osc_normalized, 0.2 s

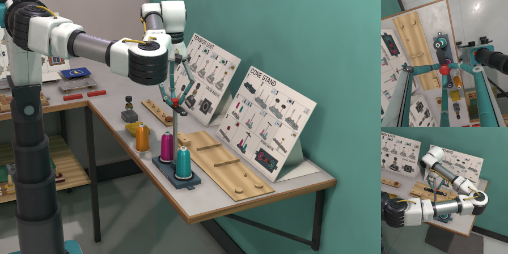R 456 -192 269, 0 0 -100, -75 66 0, 22, tips 0 -17 199, 15 8 199, -15 9 199. Base. Camera -213 -1968 1037, 34 84 -41, 93 -38 0

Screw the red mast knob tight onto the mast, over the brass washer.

[0.000, 0.002, -0.006, 0.001, 0.000, -0.715, 0.92, 0.000, 0.000, 0.000, -0.007, -0.001, -0.003, -0.003, -0.008, 0.003, 0.000, 0.000, 0.000]
